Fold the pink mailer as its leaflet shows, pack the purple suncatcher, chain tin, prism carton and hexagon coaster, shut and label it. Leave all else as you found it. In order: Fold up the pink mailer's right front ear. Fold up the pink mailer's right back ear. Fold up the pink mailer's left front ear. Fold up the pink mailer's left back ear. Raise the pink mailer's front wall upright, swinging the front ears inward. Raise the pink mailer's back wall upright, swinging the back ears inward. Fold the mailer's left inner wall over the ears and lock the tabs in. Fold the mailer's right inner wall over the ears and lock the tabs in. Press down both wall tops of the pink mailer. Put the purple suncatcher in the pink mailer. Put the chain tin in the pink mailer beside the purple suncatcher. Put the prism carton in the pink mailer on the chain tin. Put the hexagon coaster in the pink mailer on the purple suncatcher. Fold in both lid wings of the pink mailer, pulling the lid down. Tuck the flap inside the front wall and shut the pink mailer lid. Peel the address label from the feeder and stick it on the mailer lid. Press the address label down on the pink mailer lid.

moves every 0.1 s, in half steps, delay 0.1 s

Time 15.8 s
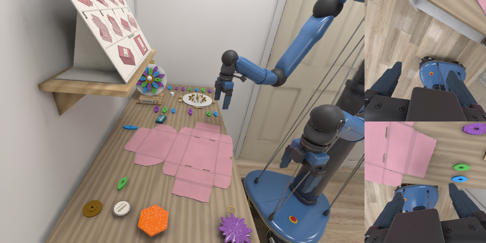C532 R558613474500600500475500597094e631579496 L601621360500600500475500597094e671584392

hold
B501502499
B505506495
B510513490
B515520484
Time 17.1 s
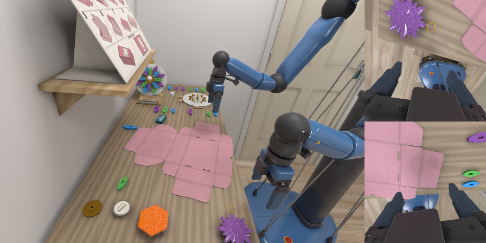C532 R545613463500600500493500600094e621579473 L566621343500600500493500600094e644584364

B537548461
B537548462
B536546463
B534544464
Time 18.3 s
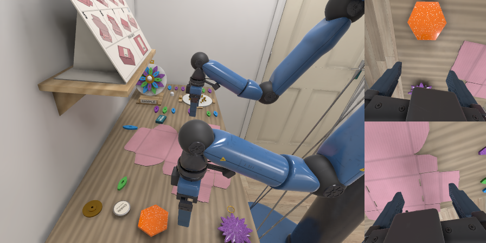C532 R522613452500600500520500598094e597579440 L511621330500600500519500598094e589584329

hold
R506500503500500500480 L503498508500500500478
R521506503 L508502536501500501500
R537514504500502500460 L513508566503502503460
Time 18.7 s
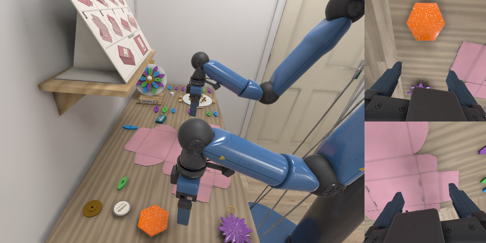C532 R523613452500600500520500598094e597579440 L511621332500600500520500598094e588584329

R544518505500502500460 L517512580503502503460
R548516506501500501460 L516512584503502503460
R550516507503500500460 L518510588506502503460
R551518506501502499460 L519510592506502503460
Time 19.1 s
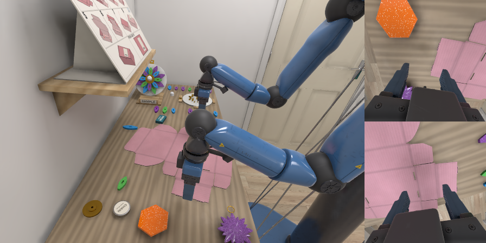C532 R533617453500600501520499598062e606583439 L515624349498600502521498598058e591585332

R558522507501502499460 L519512595506502503460
R567524509501502499460 L519512598506502503469
R577528510501502499460 L520512601506502503500
R585532510500504500472 L521512602504502504492
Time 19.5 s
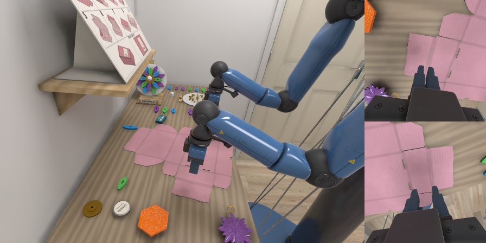C532 R548623455501600502522498598014e623587437 L520627373496600506523495597001e593585337

R590534511501504501500 L521512602504502504500
R587538511503502500500 L520510601507502504500
R567554509 L520512601507502504500
R544566505 L518518597506502503500
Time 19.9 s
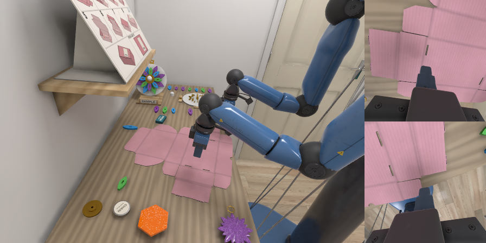C532 R565630457500600503524497597000e638588433 L524629393494599510524492597000e593584342

R521544500 L514540577504502501500
R506514500 L509556556
L504540528
L502512507
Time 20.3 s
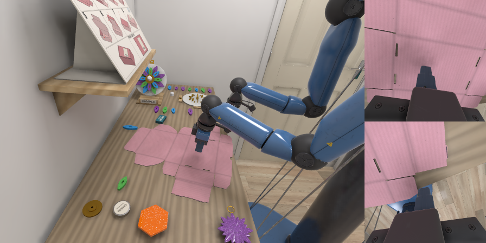C532 R569638457500600503524497597000e644588431 L527639409493599511525491596000e591583349

L501500499
hold
L499500499501500501500
hold
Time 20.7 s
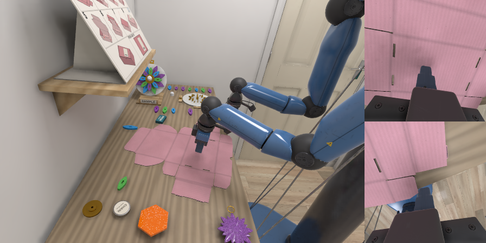C532 R569638457500600503524497597000e644588431 L527639409493599512525490596000e591583349

R499500501 L500500500
hold
hold
hold
L499524499
